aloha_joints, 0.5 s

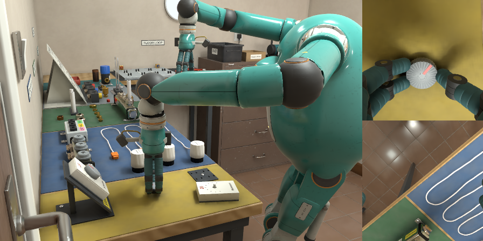R joints 104 27 -69 82 99 -97 -13, 437 43 203, 0 0 -100, 0 100 0, 126, tips 0 -75 146, 12 74 147, -12 74 147. L joints 23 84 -21 91 -96 84 -59, 381 537 18, 0 0 -100, 37 -93 0, 27, tips 0 23 145, 12 -21 146, -12 -21 146. Torso joints 487. Camera 125 1182 399, 27 -91 -30, -96 -28 1
[0.393, 1.464, -0.365, 1.582, -1.669, 1.463, -1.024, 0.22, 0.000, 0.023, 0.145, 0.012, -0.021, 0.146, -0.012, -0.021, 0.146, 1.818, 0.480, -1.202, 1.428, 1.726, -1.686, -0.226, 1.00, 0.000, -0.075, 0.146, 0.012, 0.074, 0.147, -0.012, 0.074, 0.147, 0.487]

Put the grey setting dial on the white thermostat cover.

[0.385, 1.515, -0.333, 1.613, -1.622, 1.487, -1.002, 0.10, 0.000, 0.009, 0.140, 0.012, -0.010, 0.143, -0.012, -0.009, 0.142, 1.818, 0.480, -1.202, 1.429, 1.726, -1.686, -0.226, 1.00, 0.000, -0.075, 0.146, 0.012, 0.074, 0.147, -0.012, 0.074, 0.147, 0.487]
